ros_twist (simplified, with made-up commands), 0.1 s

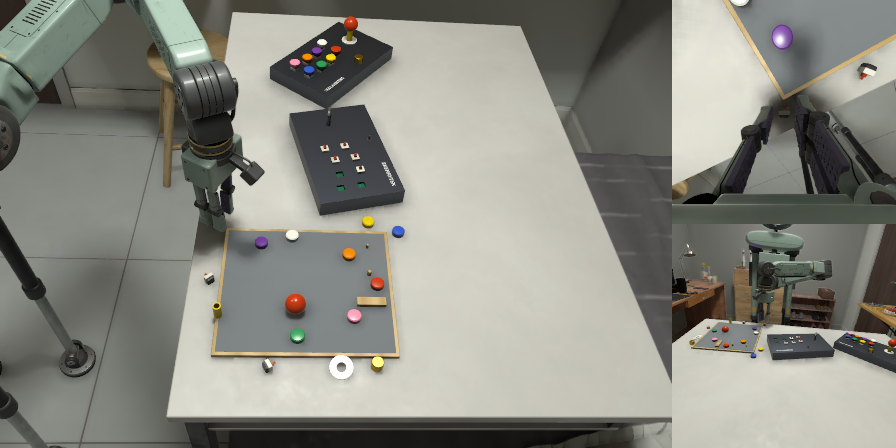R 582 -46 47, 0 0 -100, -58 -82 0, 27. Camera 649 -707 789, 13 64 -76, 99 -11 7

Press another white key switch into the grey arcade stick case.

twist: {linear: {x: 0.001, y: 0.001, z: -0.033}, angular: {x: 0.00, y: 0.00, z: -0.20}}
gripper: {position: 0.027}
